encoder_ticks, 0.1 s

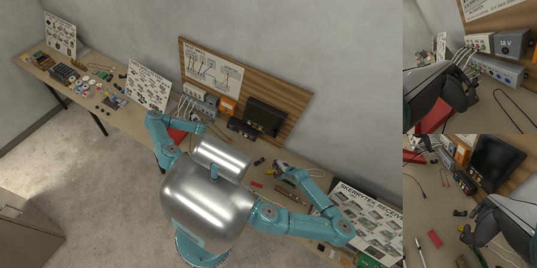R joints 82 70 -96 123 72 -38 30, 407 -200 181, -13 22 -97, 85 53 0, 10, tips 18 29 106, 18 65 108, 6 43 74. L joints 69 60 -96 115 16 -89 150, 495 370 131, 47 -1 -88, -29 -95 -14, 0, tips 20 -36 106, 19 -55 108, 7 -45 63. Torso joints 365. Base. Camera -271 -143 1418, 45 29 -84, 55 -83 1
2979,2849,958,3452,2868,1615,2388,10,18,29,106,18,65,108,6,43,74,2831,2732,960,3352,2229,1035,3749,0,20,-36,106,19,-55,108,7,-45,63,365,0,0,2048

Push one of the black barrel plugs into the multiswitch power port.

2979,2850,958,3452,2870,1616,2386,10,18,29,107,18,65,107,6,43,74,2816,2598,951,3159,2258,1000,3774,0,22,-54,96,23,-38,95,7,-45,63,365,0,0,2048
